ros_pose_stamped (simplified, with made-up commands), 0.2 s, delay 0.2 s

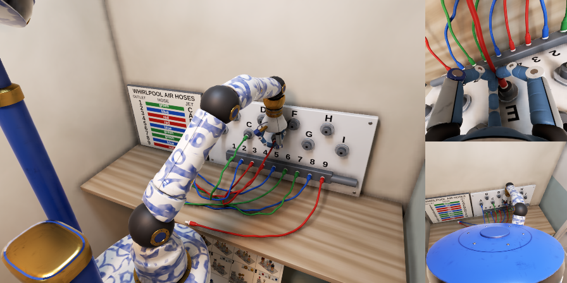R 621 -121 1077, 13 1 -99, 76 64 10, 4, tips 0 -10 132, 13 1 133, -6 -3 131. Base. Camera -284 -413 1655, 73 46 -50, 50 -87 -7
pose: {position: {x: 0.6208, y: -0.1211, z: 1.0767}, orientation: {x: 0.422, y: 0.904, z: 0.030, w: 0.058}}
gripper: {position: 0.0039}
thumb: {thumb_x: 0.0000, thumb_y: -0.0104, thumb_z: 0.1324}
index: {index_x: 0.0127, index_y: 0.0009, index_z: 0.1329}
middle: {middle_x: -0.0062, middle_y: -0.0028, middle_z: 0.1314}
base: {forward: 0.0000, left: 0.0000, turn_left: 0.000}

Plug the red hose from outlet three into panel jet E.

pose: {position: {x: 0.6169, y: -0.1205, z: 1.0752}, orientation: {x: 0.422, y: 0.904, z: 0.031, w: 0.060}}
gripper: {position: 0.0121}
thumb: {thumb_x: 0.0000, thumb_y: 0.0066, thumb_z: 0.1191}
index: {index_x: -0.0116, index_y: -0.0069, index_z: 0.1115}
middle: {middle_x: 0.0134, middle_y: -0.0086, middle_z: 0.1117}
base: {forward: 0.0008, left: 0.0000, turn_left: 0.001}
